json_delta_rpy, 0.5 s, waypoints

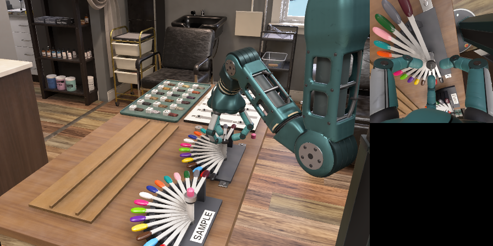R 249 -194 972, 0 0 -100, -50 87 0, 38, tips 0 -28 137, 23 13 136, -23 13 137. Base. Camera 208 641 1401, 16 -90 -42, -98 -18 0

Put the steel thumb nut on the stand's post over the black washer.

{"arm": {"position": {"x": 0.3, "y": 0.1, "z": 27.5}, "grip": 0.27, "thumb": {"thumb_x": 0.0, "thumb_y": -0.6, "thumb_z": 0.3}, "index": {"index_x": 0.9, "index_y": 0.3, "index_z": 0.0}, "middle": {"middle_x": -0.5, "middle_y": 0.1, "middle_z": 0.1}}, "base": {"forward": -0.2, "left": 0.0, "turn_left": 0.0}}
